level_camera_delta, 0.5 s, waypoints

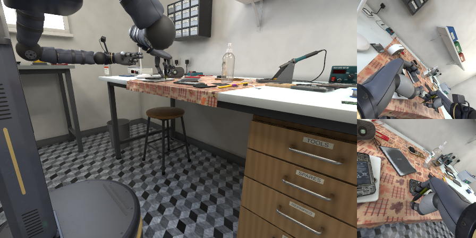R -66 47 936, 10 98 14, 92 -15 35, 15, tips 15 32 124, 24 62 126, 6 62 125, -10 41 64, -22 40 58. L -229 -49 1071, 85 0 -53, -53 0 -85, 35, tips 15 -22 124, 24 -72 125, 6 -72 125, -10 -40 66, -22 -39 59. Base. Camera 856, 0 29 96, 100 0 0

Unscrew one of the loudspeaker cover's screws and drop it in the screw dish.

R499508496498500501492t500503500i500493500m500495500r500499501l501499501 L501501501500500500499t500500500i500500500m500500500r500500500l500500499 B500500500
